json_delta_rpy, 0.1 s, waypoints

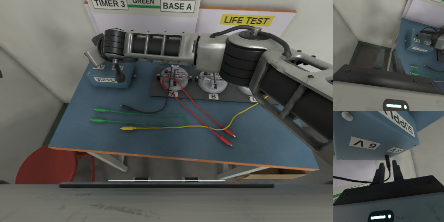R 541 240 99, 57 57 -59, -71 70 0, 22. L 352 420 199, 75 0 -67, -4 -100 -4, 22. Base. Head 0 60. Camera 106 0 452, 50 0 -87, 0 -100 0

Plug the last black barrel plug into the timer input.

{"right": {"position": {"x": -17.8, "y": -17.7, "z": 24.6}, "rotation": {"roll": 4.4, "pitch": 4.5, "yaw": -0.8}}, "left": {"position": {"x": -0.3, "y": 0.0, "z": 0.1}, "rotation": {"roll": 0.0, "pitch": 0.1, "yaw": -0.3}}, "base": {"forward": 0.1, "left": 0.2, "turn_left": 0.0}, "head": {"pan": -0.1, "tilt": -0.1}}
